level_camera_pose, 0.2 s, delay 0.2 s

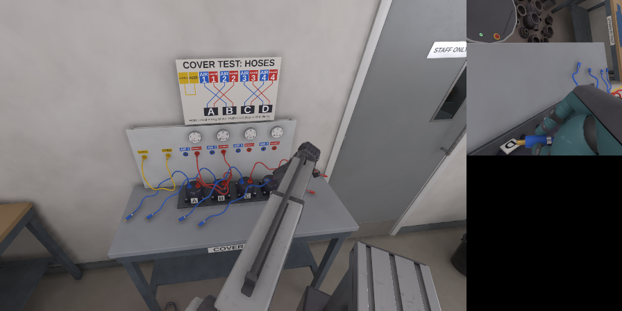R 231 683 736, 7 84 54, -83 35 -43, 0, tips 13 39 122, 20 60 122, 7 33 70, -8 29 63, -17 28 69. Base. Head -64 35. Camera 1696, 0 58 82, 100 0 0
R558671434507584554417535457000t500500500i500500500m500500500r500500500l500500500 B500500500 E500500

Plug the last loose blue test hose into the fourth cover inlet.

R551669450489573567405511472001t507525488i500476491r499500500l502501500
